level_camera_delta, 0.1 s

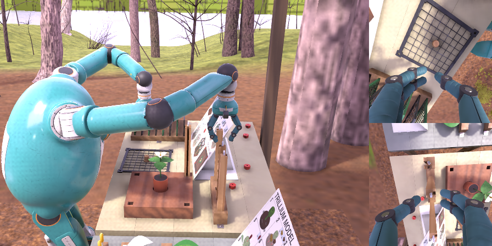R 152 663 1386, 0 100 -1, -100 0 1, 38, tips 0 -28 145, 12 27 147, -12 27 147. L -168 830 1827, 0 100 -2, -91 -1 -42, 15, tips 0 17 146, 12 -15 147, -12 -15 147. Base. Camera 974, 1 40 92, 100 -2 0

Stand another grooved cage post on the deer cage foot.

R499504500500500500501t500500500i500500500m500499500 L500500500500500500501t500500500i500499500m500499500
